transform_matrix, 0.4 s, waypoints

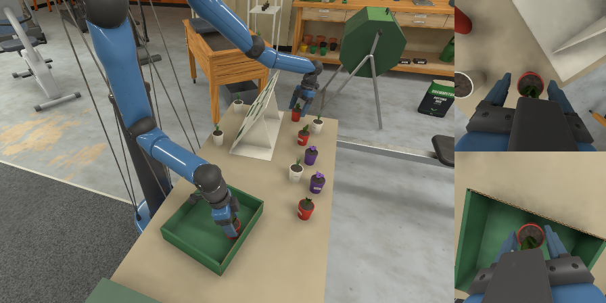R 455 -312 861, 27 9 -96, 30 -95 0, 58. L 544 442 859, -19 -21 -96, -74 67 0, 78. Base. Camera 621 -752 1573, -28 70 -65, 94 35 -3
right matrix: 0.915 0.303 0.265 0.455 0.290 -0.953 0.087 -0.312 0.279 -0.003 -0.960 0.861; gripper: 0.058
left matrix: -0.641 -0.743 -0.191 0.544 -0.712 0.669 -0.213 0.442 0.286 0.000 -0.958 0.859; gripper: 0.078
base: 0.000 0.000 0.000

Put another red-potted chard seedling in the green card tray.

right matrix: 0.915 0.304 0.264 0.455 0.291 -0.953 0.087 -0.312 0.278 -0.003 -0.961 0.861; gripper: 0.066
left matrix: -0.640 -0.744 -0.193 0.544 -0.712 0.669 -0.214 0.443 0.289 0.000 -0.957 0.858; gripper: 0.051
